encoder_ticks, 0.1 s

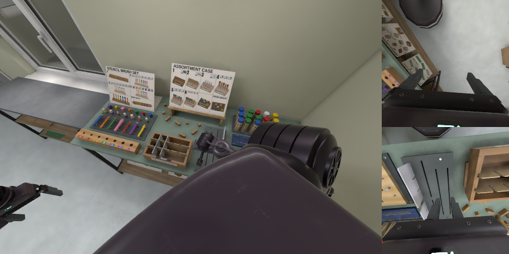R joints -36 19 3 121 -9 -77 74, 311 -325 937, 17 -24 -96, 83 56 0, 24. L joints 95 54 -113 86 -71 4 122, 509 343 1067, 0 0 -100, 0 100 0, 110. Torso joints 931. Base. Head -41 54. Camera 110 -47 1632, 44 -38 -81, -65 -76 0
1641,2265,2086,3429,1949,1170,2891,24,3131,2666,762,3028,1236,2098,3434,110,931,0,0,2048,1585,2666

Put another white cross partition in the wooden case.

1542,2222,2191,3463,1868,1236,2893,24,3132,2665,762,3026,1236,2098,3434,110,931,0,0,2048,1585,2666
